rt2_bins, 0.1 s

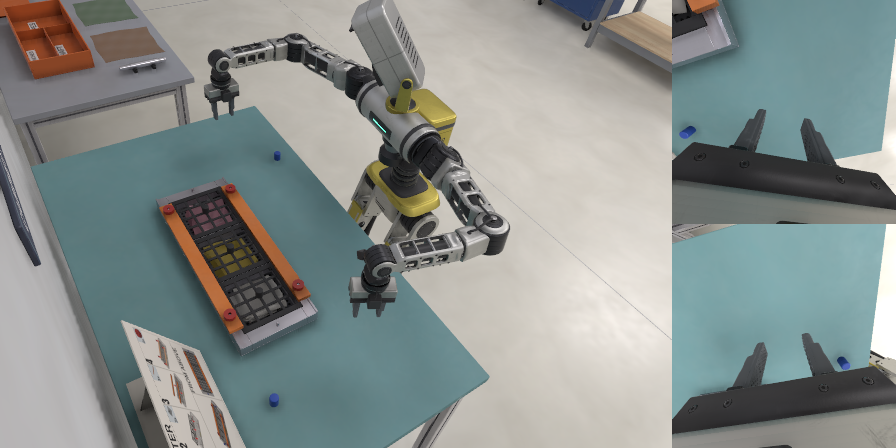R 433 -490 143, 0 0 -100, -100 -8 0, 50. L 412 459 151, 0 0 -100, -91 42 0, 50. Base. Camera 940 1014 1267, -40 -56 -73, -87 49 9

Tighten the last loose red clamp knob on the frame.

0 128 128 128 128 128 128 140 128 128 128 128 128 128 139 128 128 115
